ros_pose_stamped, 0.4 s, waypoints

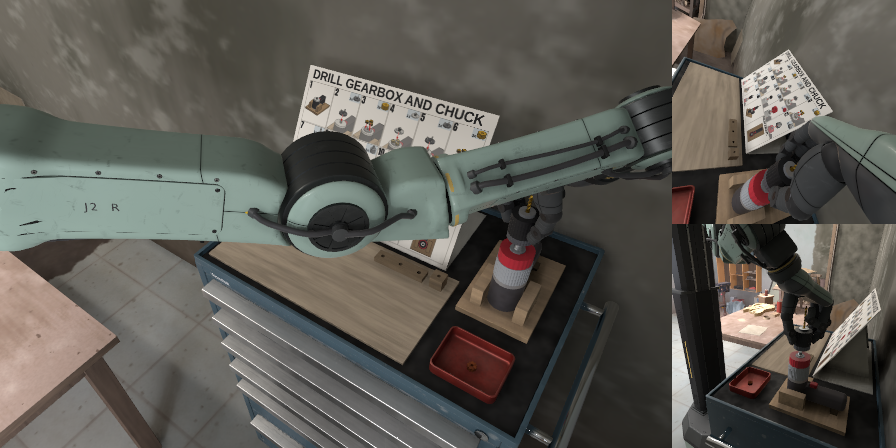R 714 -327 199, 0 0 -100, 54 84 0, 34, tips 20 30 148, 31 83 150, 8 83 149, -13 52 67. Base. Camera 130 -502 711, 53 52 -67, 67 -74 -5
pose: {position: {x: 0.7135, y: -0.3267, z: 0.1995}, orientation: {x: -0.279, y: -0.960, z: 0.001, w: 0.000}}
gripper: {position: 0.0344}
thumb: {thumb_x: 0.0197, thumb_y: 0.0298, thumb_z: 0.1479}
index: {index_x: 0.0306, index_y: 0.0833, index_z: 0.1497}
middle: {middle_x: 0.0078, middle_y: 0.0833, middle_z: 0.1493}
ring: {ring_x: -0.0135, ring_y: 0.0522, ring_z: 0.0669}
base: {forward: 0.0000, left: 0.0000, turn_left: 0.000}

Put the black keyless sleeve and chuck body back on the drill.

pose: {position: {x: 0.7117, y: -0.3277, z: 0.1934}, orientation: {x: -0.279, y: -0.960, z: 0.001, w: 0.000}}
gripper: {position: 0.0197}
thumb: {thumb_x: 0.0217, thumb_y: 0.0538, thumb_z: 0.1409}
index: {index_x: 0.0291, index_y: 0.0709, index_z: 0.1467}
middle: {middle_x: 0.0080, middle_y: 0.0717, middle_z: 0.1453}
ring: {ring_x: -0.0134, ring_y: 0.0516, ring_z: 0.0673}
